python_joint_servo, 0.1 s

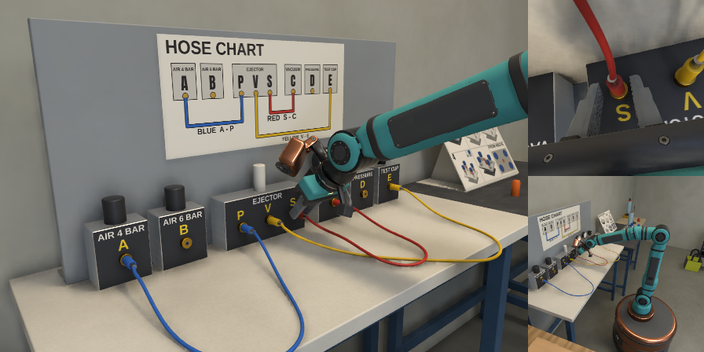R joints -1 -6 118 -2 24 3, 728 12 57, 69 0 -73, 0 100 0, 32. Camera 50 640 350, 77 -59 -22, -61 -79 -2
arm.servo_j([-0.024, -0.098, 2.056, -0.035, 0.426, 0.049])
arm.gripper.move(0.032)

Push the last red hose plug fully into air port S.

arm.servo_j([-0.026, -0.133, 2.055, -0.036, 0.460, 0.051])
